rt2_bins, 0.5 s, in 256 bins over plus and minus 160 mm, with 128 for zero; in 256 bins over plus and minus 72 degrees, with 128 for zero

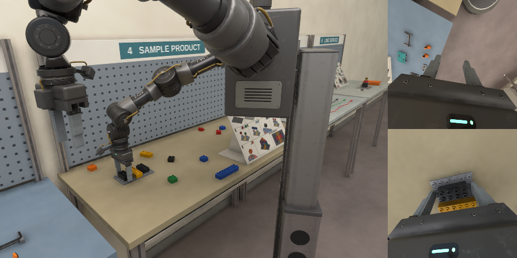R 597 -47 24, 0 0 -100, 84 -55 0, 86. L 440 420 380, 0 0 -100, -93 36 0, 54. Base. Camera 53 870 575, 22 -92 -32, -97 -23 -3

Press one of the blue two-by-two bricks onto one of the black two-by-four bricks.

0 122 113 155 128 128 126 131 128 128 128 128 128 128 131 128 128 128
